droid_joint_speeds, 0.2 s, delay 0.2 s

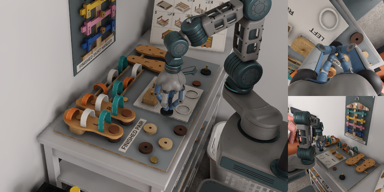R joints 40 -84 -1 125 0 55 -51, 398 94 82, 0 0 -100, -8 100 0, 5, tips 0 -11 157, 13 0 156, 0 13 157, -12 0 156. Torso joints 502. Base. Camera 37 1078 876, 34 -73 -59, -88 -47 6

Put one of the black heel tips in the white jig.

[0.48, 0.15, -0.35, 0.24, 0.00, 0.11, -0.63, 1.00, 0.000, 0.000, 0.000, -0.010, 0.000, -0.005, 0.000, -0.005, -0.010, 0.009, 0.000, -0.005, 0.000, 0.000, 0.000, 0.00]
